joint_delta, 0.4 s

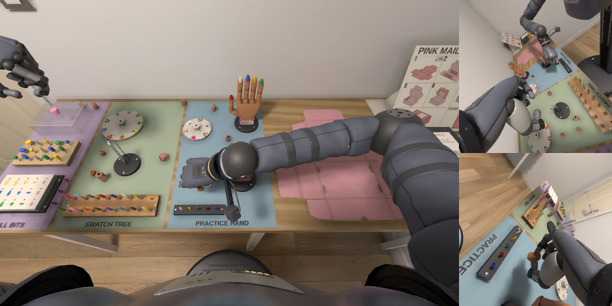R joints 72 22 -98 122 45 -53 13, 355 85 75, 26 1 -96, -4 100 0, 5, tips 18 32 106, 18 61 108, 6 44 67, -10 41 59, -22 41 54. L joints 84 77 -59 87 124 -101 -64, 440 410 323, 0 0 -100, -9 100 0, 14, tips 17 -26 106, 17 -68 108, 7 -44 74, -10 -40 66, -21 -39 60. Torso joints 692. Base. Head 0 56. Camera 121 1 589, 56 0 -83, 0 -100 0

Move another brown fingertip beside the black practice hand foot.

R533592480553569551405497t500501499i501497499m500500500r500500501l501499501 L500500500499500500499501t500500500i500500500m500500500r500500500l500500500
